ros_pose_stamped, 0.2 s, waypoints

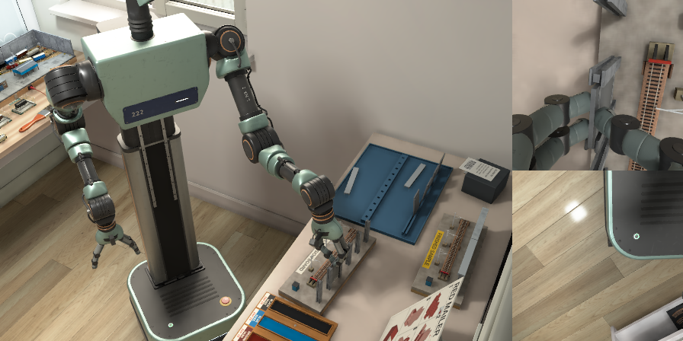R 99 -241 670, 0 0 -100, -1 100 0, 126, tips 0 -75 146, 12 74 147, -12 74 147. L 636 281 900, 23 12 -97, -85 -45 -26, 0, tips 0 5 144, 12 -11 147, -12 -11 148. Base. Camera 1527 -369 2139, -70 33 -64, 46 89 -4
right_pose: {position: {x: 0.0989, y: -0.2409, z: 0.6698}, orientation: {x: 0.004, y: -1.000, z: 0.001, w: 0.002}}
right_gripper: {position: 0.1261}
right_thumb: {thumb_x: 0.0000, thumb_y: -0.0749, thumb_z: 0.1456}
right_index: {index_x: 0.0115, index_y: 0.0737, index_z: 0.1467}
right_middle: {middle_x: -0.0115, middle_y: 0.0737, middle_z: 0.1467}
left_pose: {position: {x: 0.6355, y: 0.2809, z: 0.9000}, orientation: {x: -0.850, y: 0.510, z: -0.068, w: 0.112}}
left_gripper: {position: 0.0000}
left_thumb: {thumb_x: 0.0000, thumb_y: 0.0053, thumb_z: 0.1437}
left_index: {index_x: 0.0115, index_y: -0.0107, index_z: 0.1474}
left_middle: {middle_x: -0.0115, middle_y: -0.0111, middle_z: 0.1479}
base: {forward: 0.0000, left: 0.0000, turn_left: 0.000}

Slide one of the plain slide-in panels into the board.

right_pose: {position: {x: 0.0981, y: -0.2405, z: 0.6701}, orientation: {x: 0.000, y: -1.000, z: 0.001, w: 0.000}}
left_pose: {position: {x: 0.6357, y: 0.2809, z: 0.8930}, orientation: {x: -0.850, y: 0.510, z: -0.069, w: 0.113}}
left_thumb: {thumb_x: 0.0000, thumb_y: 0.0010, thumb_z: 0.1408}
left_index: {index_x: 0.0115, index_y: -0.0049, index_z: 0.1454}
left_middle: {middle_x: -0.0115, middle_y: -0.0053, middle_z: 0.1459}
base: {forward: -0.0001, left: 0.0002, turn_left: 0.000}
